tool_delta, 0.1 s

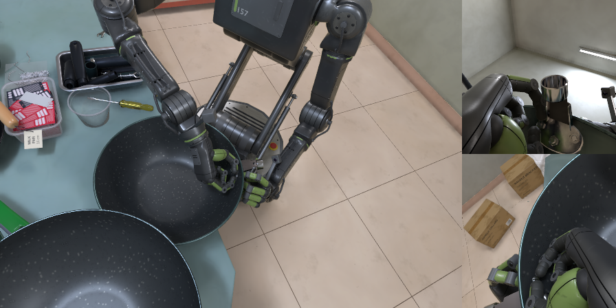R 120 668 362, 86 51 2, -21 38 -90, 0, tips 18 34 107, 19 55 108, 7 44 67, -10 42 60, -22 41 54. L 121 666 360, -87 -49 -1, -38 67 64, 0, tips 10 -39 106, 26 -55 108, 6 -44 74, -10 -41 66, -22 -39 60. Camera 750, 13 83 54, 99 -16 0

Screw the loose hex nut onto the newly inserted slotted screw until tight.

R500500500t500504498i500498499m500500500r500500500l500500500 L500500500t497502500i502497500m500500499r500500499l500500500
